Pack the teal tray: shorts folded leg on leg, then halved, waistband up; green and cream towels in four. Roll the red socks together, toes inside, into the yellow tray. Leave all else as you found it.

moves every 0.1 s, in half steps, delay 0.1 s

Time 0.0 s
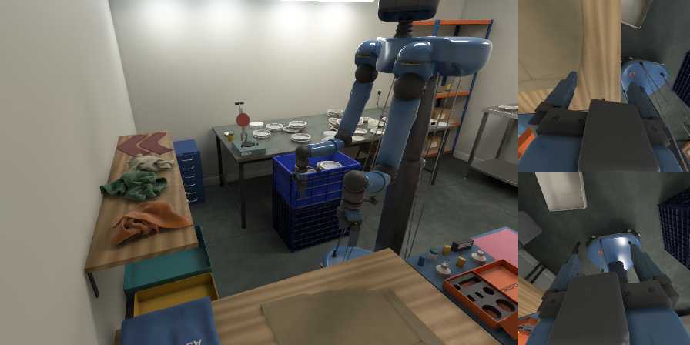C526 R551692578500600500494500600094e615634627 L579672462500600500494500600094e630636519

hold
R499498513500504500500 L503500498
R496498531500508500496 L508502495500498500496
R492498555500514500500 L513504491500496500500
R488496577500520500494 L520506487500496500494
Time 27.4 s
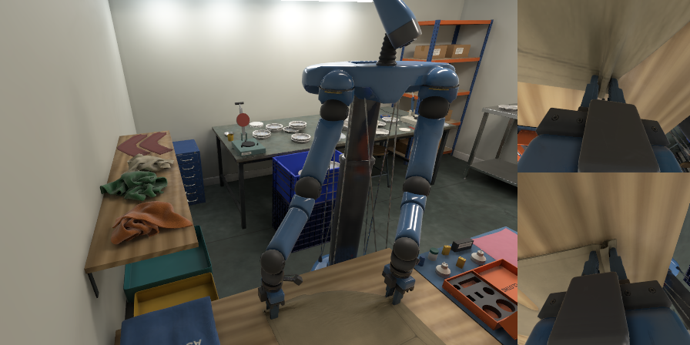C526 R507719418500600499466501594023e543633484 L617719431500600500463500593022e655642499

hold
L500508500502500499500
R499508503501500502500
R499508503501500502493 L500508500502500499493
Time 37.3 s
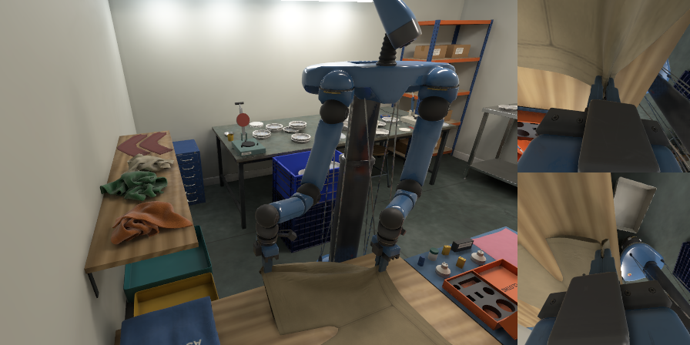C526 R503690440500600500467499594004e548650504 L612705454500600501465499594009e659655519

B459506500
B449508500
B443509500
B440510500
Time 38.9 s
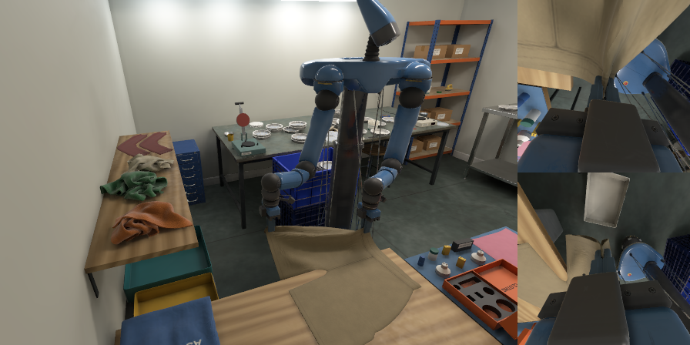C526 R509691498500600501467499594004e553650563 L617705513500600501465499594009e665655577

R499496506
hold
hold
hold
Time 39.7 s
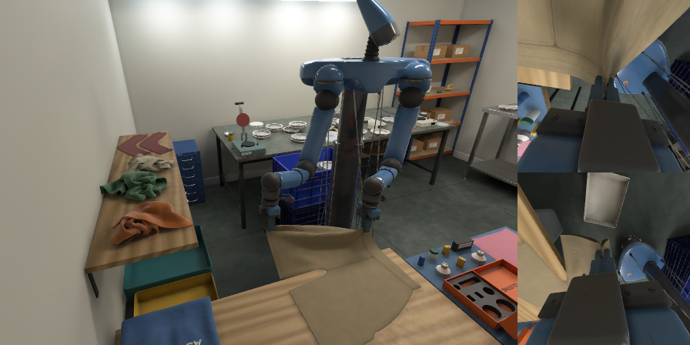C526 R509690499500600500467500594004e553650563 L618705514500600500465500594009e665655578

hold
hold
hold
hold
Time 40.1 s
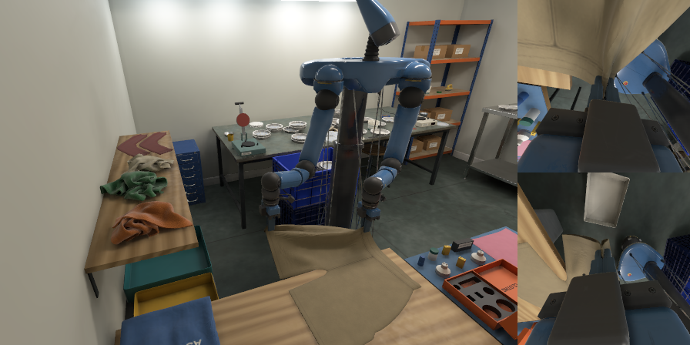C526 R509690499500600500467500594004e553650563 L618705514500600500465500594009e665655578

hold
hold
R501488494497500499500 L502494496497500499500
R504476488494500499500 L505488492496500498500
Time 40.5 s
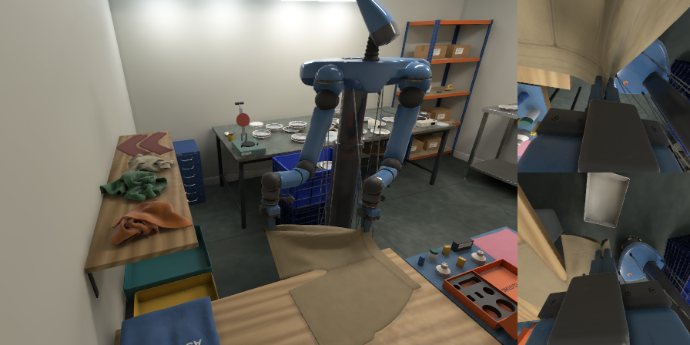C526 R509690499500600500467500594004e553650563 L618705514500600500465500594009e665655578

R508462478491500501500 L507480488493500497500
R509454470488498500500 L506476484492500498500
R512452466487498499500 L507476481491500497500
R512454464487500499500 L510476479491500497500
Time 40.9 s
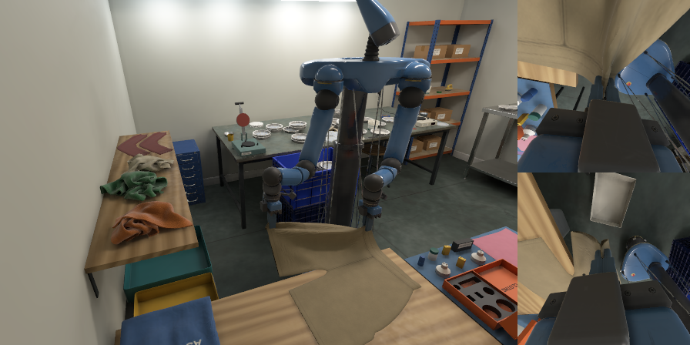C526 R510683495500600494466506594004e553649561 L619701511501600496465504593009e665655577

R512456459487500499500 L509478477491500497500
R513460458486498500500 L508480476491500497500
R516466454487500501500 L510482475491500497500
R516470451488500500500 L512484474493500497500
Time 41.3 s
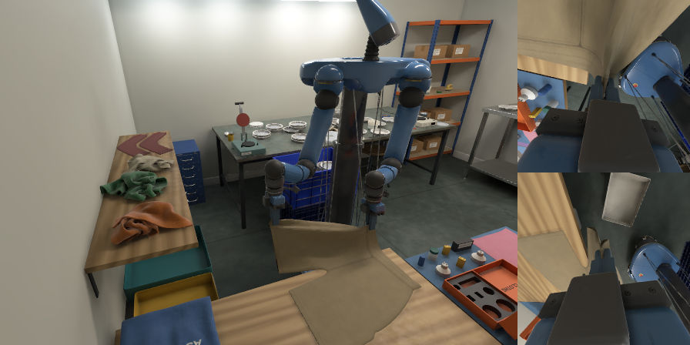C526 R513673486501599484466515593004e552646557 L620696506504599489465512593009e664654576

R517474449490500499500 L512486474493500497500
R517476449490500499500 L510488475493500497500
R519478448490502499500 L510490475
R519478448488502500500 L510490475496500498500
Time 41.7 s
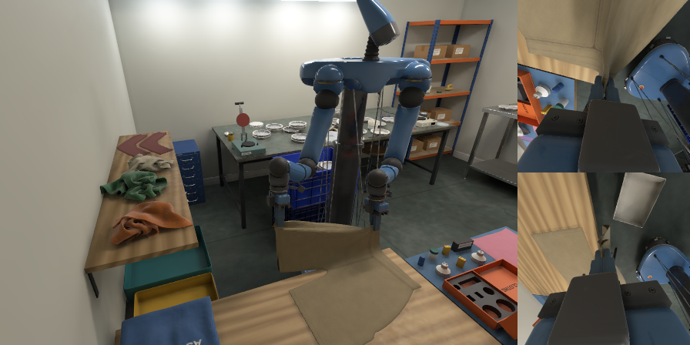C526 R517668475502597477466522591004e553643552 L623693500506598483465518592009e664653574

R519482448488500500500 L510490475493500497500
R518484446490500499500 L513492475493500497500
R518488446490500499500 L512494474496500498500
R519490445490500499500 L512496474496500498500
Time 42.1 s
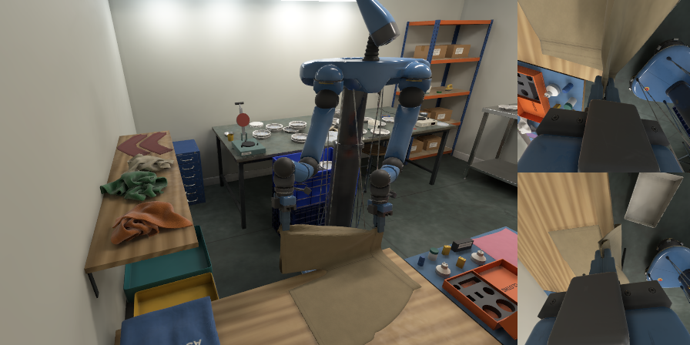C526 R522664463502595470467529590004e553639547 L625691494507598480466522591009e663652571

R519496445490502499500 L512498474496500498500
R519498445490502499500 L510500475497500499500
R518504446490502499500 L510502475497500499500
R519508448491500501500 L511504476
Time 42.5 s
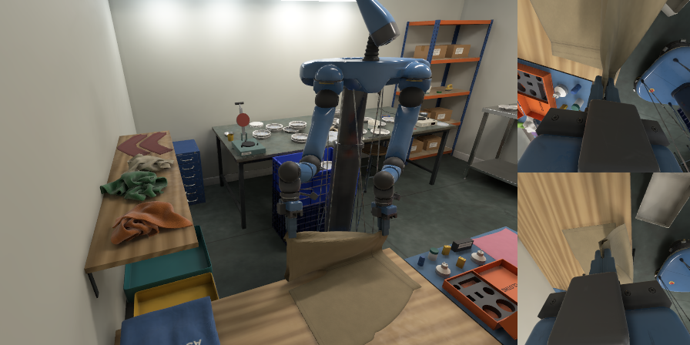C526 R526663450503593463468535588004e555634541 L627691488508597477466524591009e663650568

R519510448491500501500 L511506476497500499500
R517514449493502500500 L511508476
R517518449492502498500 L509508477499500498500
R516520451490500499500 L509510477499500498500
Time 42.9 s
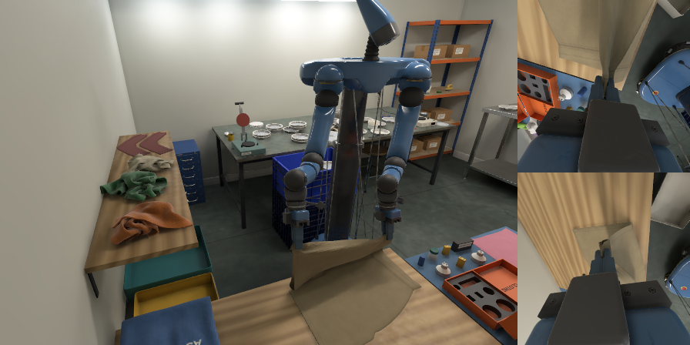C526 R531666438503591458468540586004e556629536 L629692483509597476466526590009e663648565

R516522451491500501500 L509512477
R516524454493502500500 L509512480497500499500
R512520464494502499500 L508510483
R508514476496500500500 L505508490
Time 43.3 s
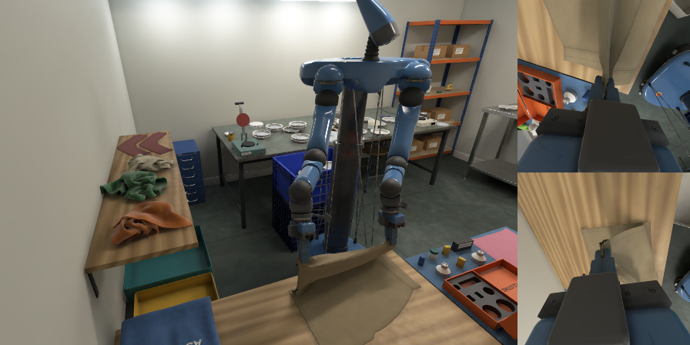C526 R534672428503589454469545584004e558622531 L631695477509596475466527590009e663646563

R504506488 L502504496
hold
hold
hold
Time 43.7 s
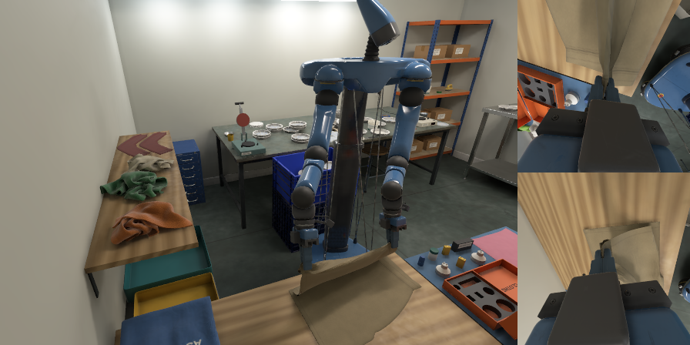C526 R536674424503588452469546583004e558618528 L632696476509596474466527590009e663645562

R500498500
hold
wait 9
L502498503
R499498503 L502498506 B501500500
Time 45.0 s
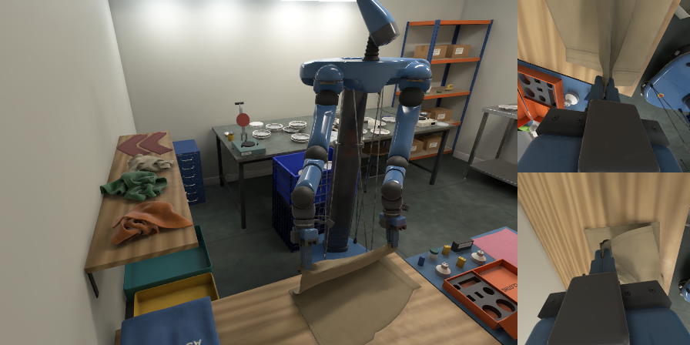C526 R536674424503588452469546583004e558618528 L632696476509596474466527590009e663646562

R499498506 L502500506 B503500500
R500498507 L500500507 B504500500
R500500507 L501500509 B505499500
R500502512 L503500512 B506499500
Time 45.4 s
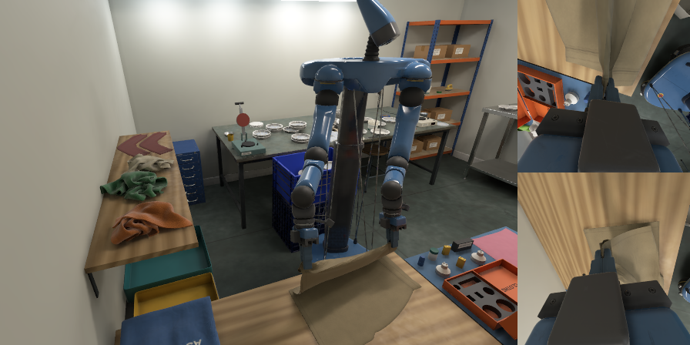C526 R536673424503588452469546583004e558620529 L632696476509596474466528590009e664646562

R500500514 L503500515 B507499500
R498498516 L501500516 B507499500
R499498517 L502500518 B508499500
R500498519 L501498521 B509499500
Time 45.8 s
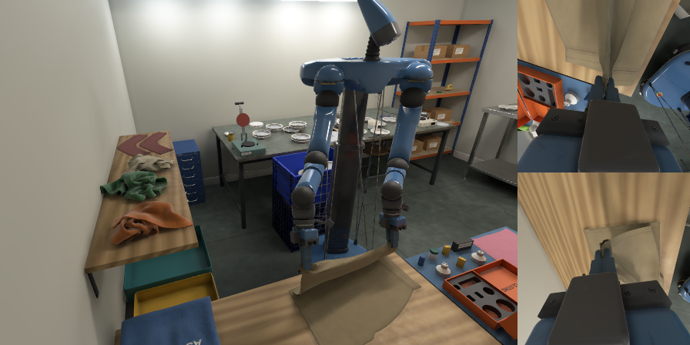C526 R536674424503588452469546583004e558625528 L632696476509596474466527590009e664648561

R501498521 L502498522 B510499500
R501498523 L502500522 B511499500
R499500524 L502500522 B512499500
R500500526 L503500527 B513499500
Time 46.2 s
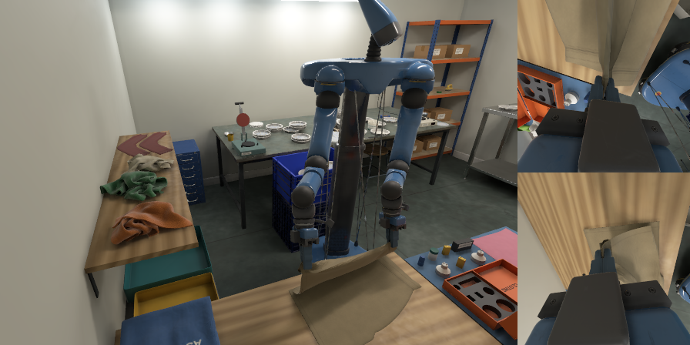C526 R536673424503588452469546583004e559630528 L632696476509596474466528590009e665651560

R501500528 L501500528 B513498500
R501500528 L502500529 B514498500
R499500529 L502500529 B514499500
R499498532 L503500531 B515499500
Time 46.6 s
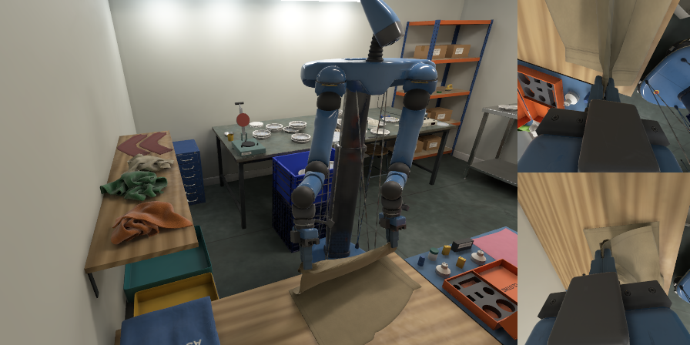C526 R536674424503588452469546583004e560636527 L632696476509596474466528590009e666654559

R502498532 L503500531 B515498500
R502498532 L502500532 B516498500
R501500531 L502500532 B516498500
R500500533 L503500534 B517498499
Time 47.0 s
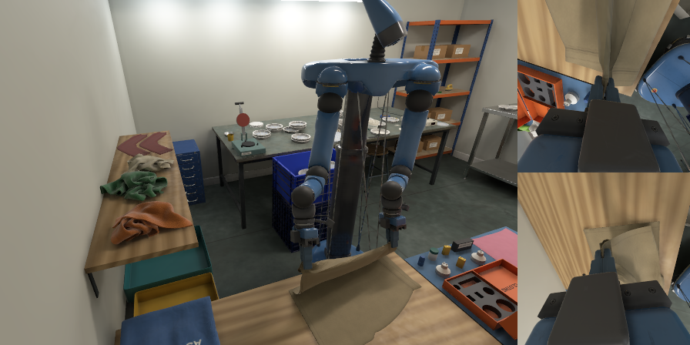C526 R536674424503588452469546583004e560641525 L632696476509596474466528590009e668656558

R501500535 L503500534 B517498500
R501498535 L503500534 B517499500
R501498535 L503500534 B516499500
R501500535 L504498536 B516498500
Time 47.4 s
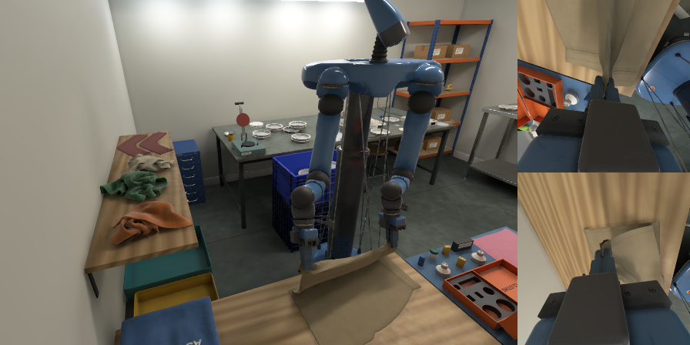C526 R536674424503588452469547583004e561646524 L632696476509596474466528590009e670659555

R501498535 L504498536 B516498500
R500500533 L503500534 B517498500
R500500533 L502500532 B517498500
R502500532 L503500531 B516498500
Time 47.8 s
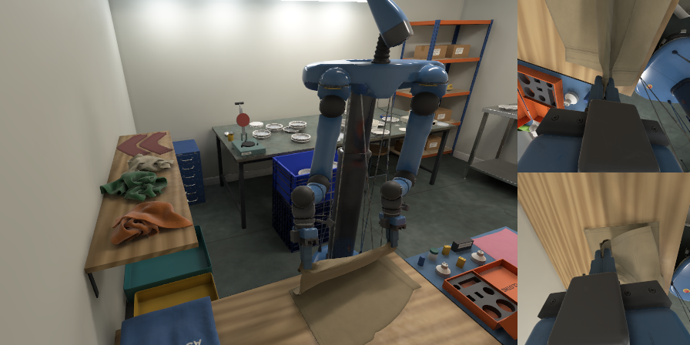C526 R536674424503588452469547583004e562650522 L632696476509596474466528590009e672661553

R501500531 L503500531 B515498500
R500498533 L503500534 B515499500
R500498533 L502500532 B515499500
R502498529 L502500529 B515499500
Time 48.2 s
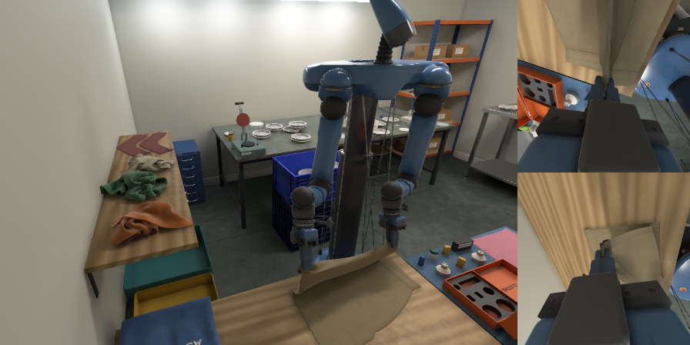C526 R535674424503588452469546583004e563653520 L632696476509596474466528590009e674663551

R501498528 L503500527 B514498500
R500500526 L503500527 B513498500
R500500526 L503500527 B512498500
R500498526 L502498525 B512499500
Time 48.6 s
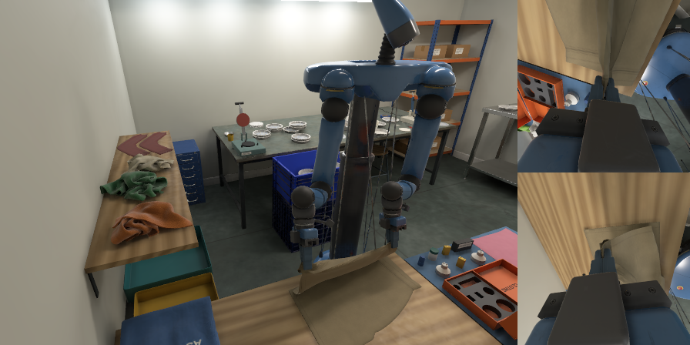C526 R536674424503588452469546583004e563656518 L632696476509596474466527590009e676664549

R499498524 L501498523 B511499499
R500498522 L502500522 B510499499
R500500519 L503500519 B510499500
R502500518 L502500518 B509499501
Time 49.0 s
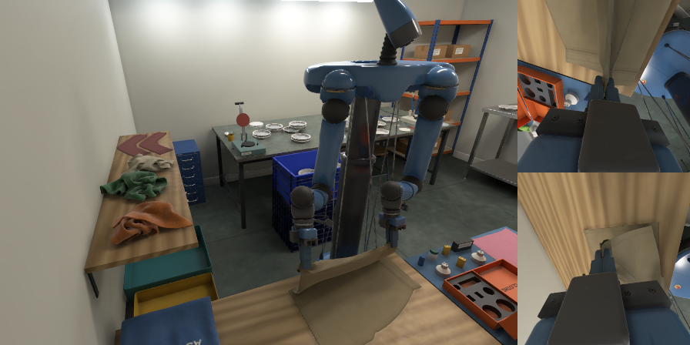C526 R535674424503588452469546583004e564658517 L632696476509596474466528590009e678664547

R501500516 L503500515 B508499500
R500498514 L503500515 B506499500
R499498513 L501498513 B506500500
R499498510 L500498512 B505500500
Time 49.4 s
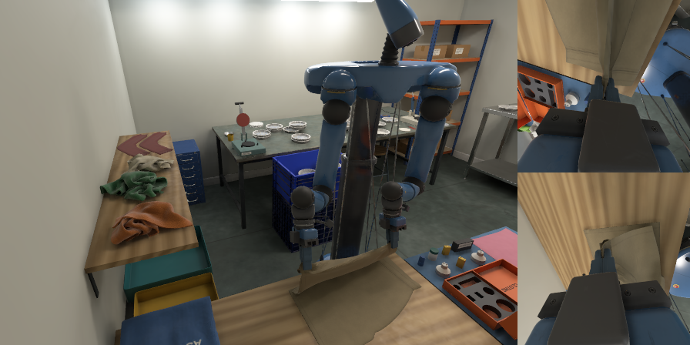C526 R535674424503588452469546583004e565659516 L632696476509596474466527590009e679665545

R500498507 L501500509 B504500500
R499500506
R499500506 L502498503 B501500500
hold
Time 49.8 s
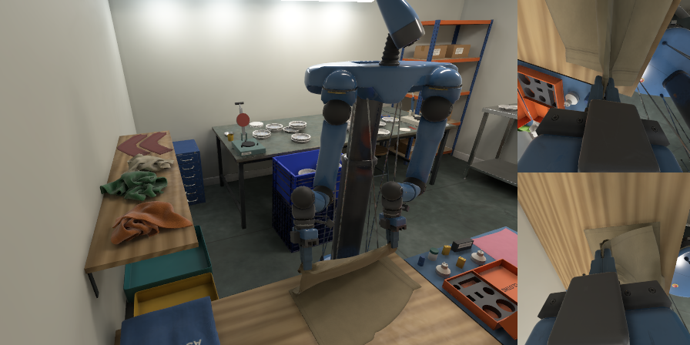C526 R536674424503588452469546583004e565659516 L632696476509596474466527590009e680665545

hold
hold
L500500500
hold
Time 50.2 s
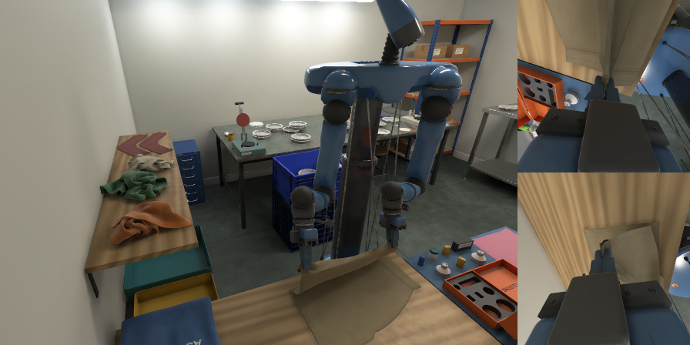C526 R536674424503588452469546583004e565659516 L632696476509596474466527590009e680665545

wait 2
R500498500500500500500
hold
R500500500
hold
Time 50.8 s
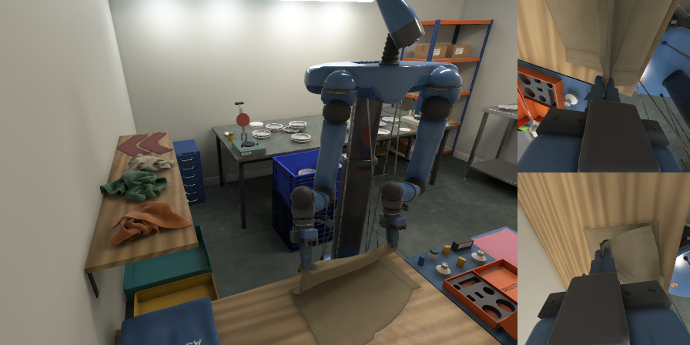C526 R536674424504588453469546583004e565659516 L632696476509596474466527590009e680665545

R500506500e501508502 L500506500e500506500
R500518500e501522502 L500520500e500520500
R500534500e501536502 L501536502e501534502
R500546500e502542503 L501546502e502540503
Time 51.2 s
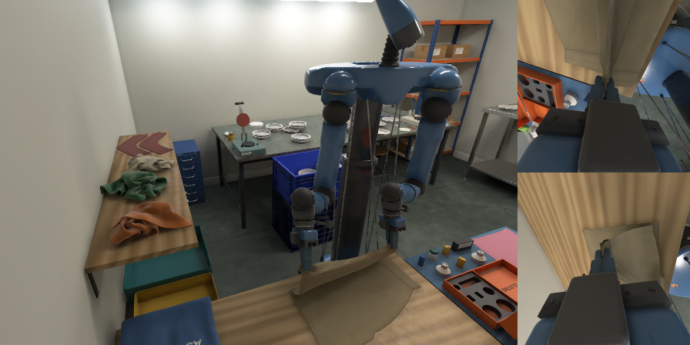C526 R536676424503588453469546583004e565661516 L632698476509596474466527590009e680667545

R500550500e503542505 L500548500e502540503
R498542501e501540502 L500542500e501540502
R498532501e499540498 L501534502e500540500
R500520500e497536495 L501522502e498538497
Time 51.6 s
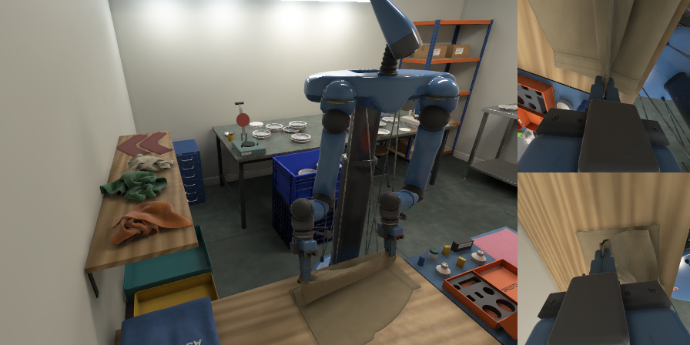C526 R536687424504588453469546583004e566670516 L632708476509596474466527590009e680676545

R500508500
hold
hold
hold
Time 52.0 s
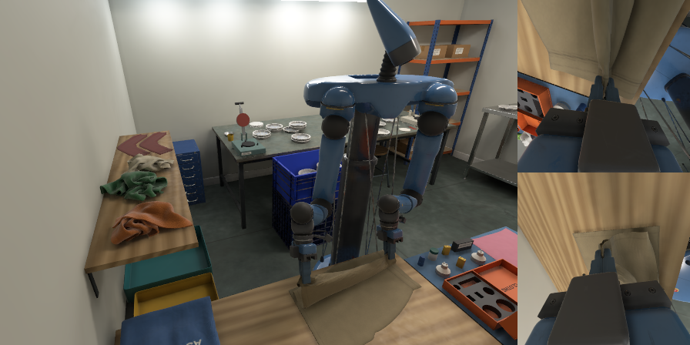C526 R536689424503588453469546583004e565675516 L632711476509596474466527590009e680680544

hold
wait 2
R503500491500500500500 L502500496
R507502481 L505498492503500501500
R509504470502500499500 L506496487
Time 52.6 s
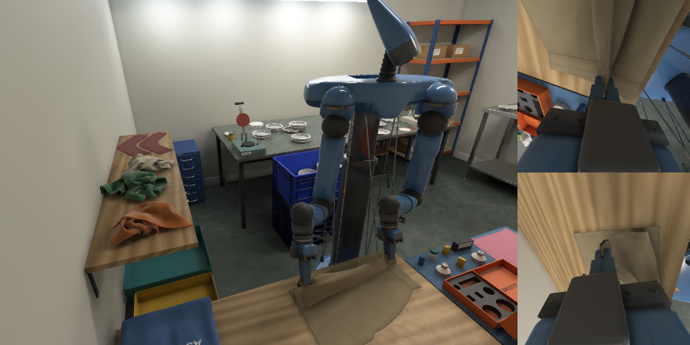C526 R536690424504588453469546583004e565675515 L632711476509596474466527590009e680680544

R511508465504500500500 L508496483503500501500
R513512461504498500500 L508498483506500501500
R513514461504498500500 L508498483506500501500
R511516462 L508498483503500501500
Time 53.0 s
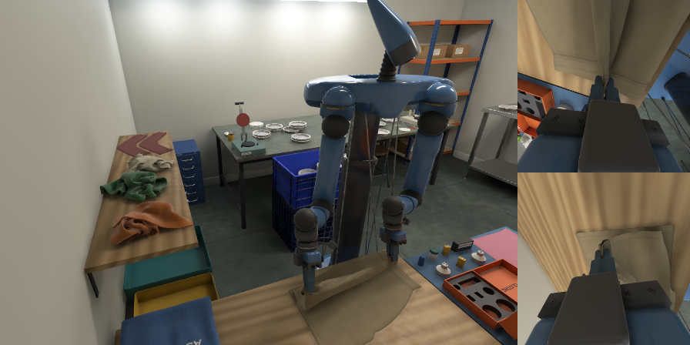C526 R539692416505590456468543584004e565672509 L633711472508597477466524591009e679680542

R511520465503500498500 L508500483504500502500
R510522467504500500500 L508500483506500501500
R510524467504500500500 L508500483506500501500
R509528470504500500500 L507502486506500501500
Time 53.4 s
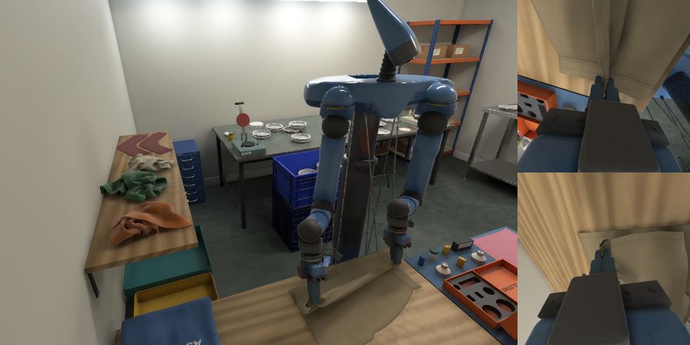C526 R541696408506591459468541586004e564669503 L635710468507598480466521592009e677679539

R509530473503498501500 L506506487504500500500
R507534477503500501500 L506506487504500500500
R506536480503500501500 L507506488
R507536481503500501500 L505508490504500502500
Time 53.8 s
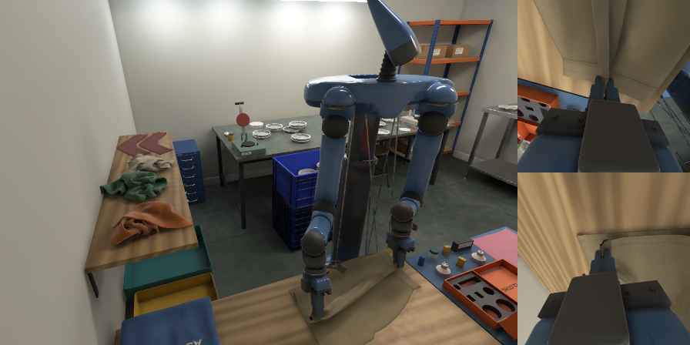C526 R544703402507593463468537587004e564667498 L636711464506598484465517592009e676679536

R505536482503500501500 L506510491506500501500
R503530486503500501500 L505508492
R502522492 L502506496
R501510497500500500500
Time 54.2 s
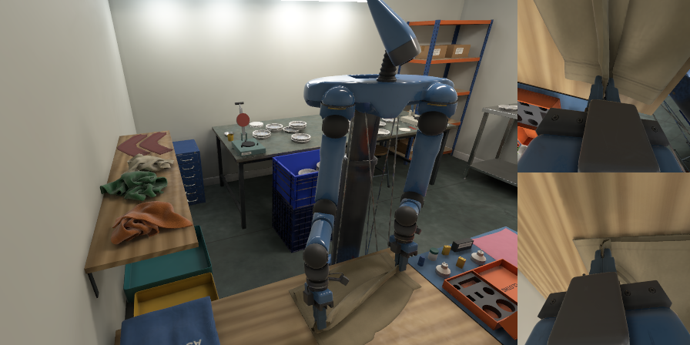C526 R545711399507594466467535588004e564664495 L637713462505599486465514593009e676678534

hold
hold
hold
R497504499500500500514 L503500501500500500515
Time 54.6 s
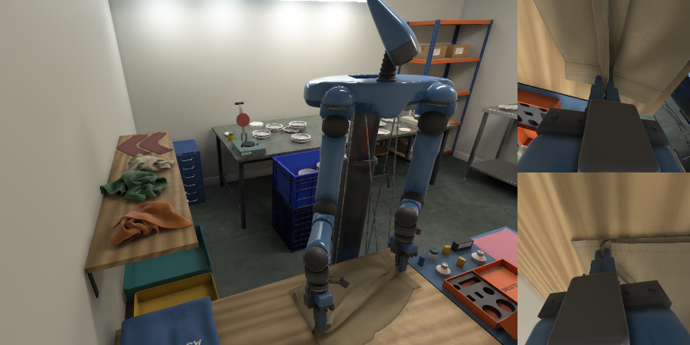C526 R545713398507594466467535588004e564664494 L637714462505599486465515593009e676678534

R497506499 L503502501
L501502502
R498500501
hold
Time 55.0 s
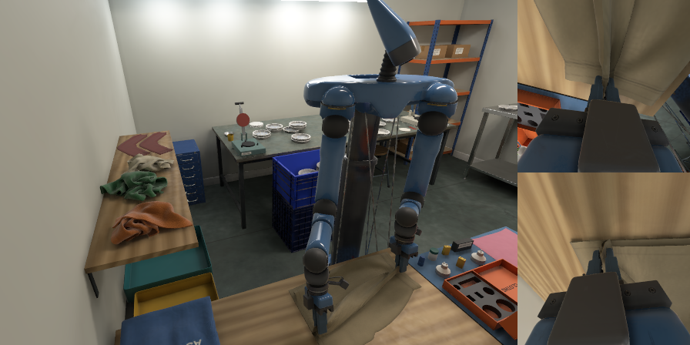C526 R545714398508594466467534588018e564664494 L637714462505599486465514593016e676678534

hold
R501500494 L502500496
R502500489 L503500491
R504500483 L505500485
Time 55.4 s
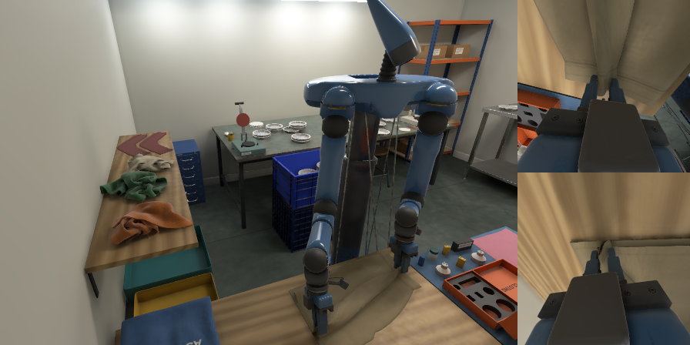C526 R545714398507594466467535588018e564664494 L638714462505599486465514593024e676678534

R507504481 L507500481
R508504478 L507500481
R508502476 L507502481
R508502476 L509502480
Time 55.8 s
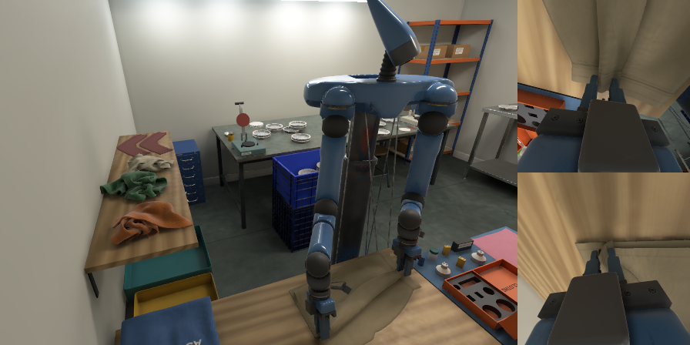C526 R546715393507594466467534588018e564661490 L639714458505599486465514593024e675678532

R507500477 L508500478
R507502477498500501500 L508500478
R508500476498500501503 L508500478500500500500
R509500477497502499500 L508500478
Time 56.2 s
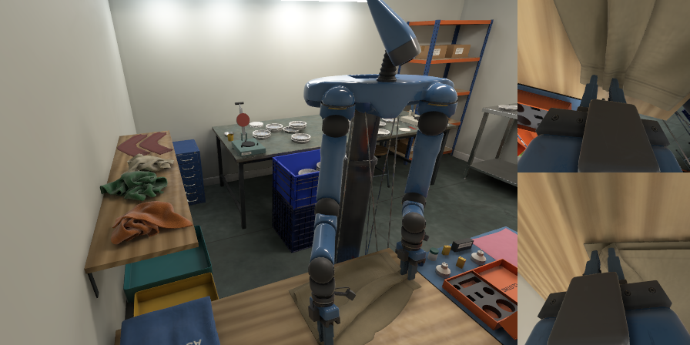C526 R548715388507594466467535588018e564657486 L641715453505599487465514593024e675677529

R508500476 L508500478500500500503
R508502476496500500500 L508500478
R508500476496500500500 L509502480500500500504
R509500477497500499500 L509502480
